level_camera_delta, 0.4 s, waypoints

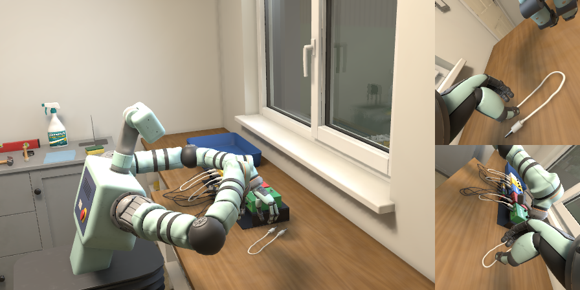R 37 657 1402, -1 100 0, 20 1 98, 20, tips 13 23 105, 20 55 105, 6 56 105. L 132 728 1503, 0 100 -1, -78 1 62, 20, tips 13 -23 105, 20 -55 105, 5 -56 105. Base. Camera 804, -2 29 96, 100 5 0

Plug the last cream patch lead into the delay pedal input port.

R500500500500500500499t500499500i500500500m500500500 L513555536501499501500t500499500i500500500m501500501 B500500500
